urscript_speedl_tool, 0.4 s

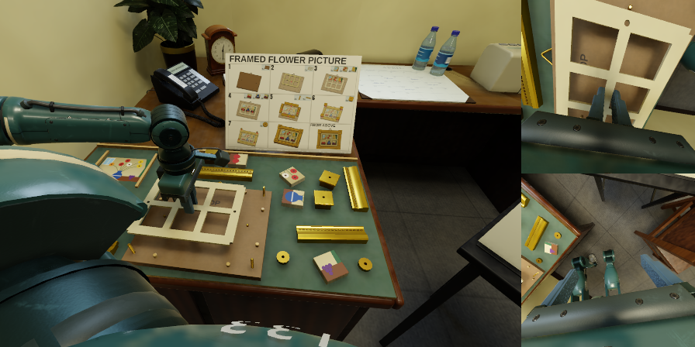R 355 225 79, 0 100 0, 80 0 -61, 110. L -160 443 370, -1 100 0, -13 0 -99, 13. Base. Head 37 43. Camera 1272, 0 68 73, 100 0 0

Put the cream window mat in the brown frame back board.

speedl(in_tool([0.000, 0.000, 0.000, 0.00, 0.00, 0.00]), a=5) # right
rq_move(0) # right
speedl(in_tool([0.057, 0.006, 0.068, 0.00, 0.01, 0.00]), a=5) # left
rq_move(255) # left
set_base([0.000, 0.000, 0.000])
set_head([0.00, 0.00])
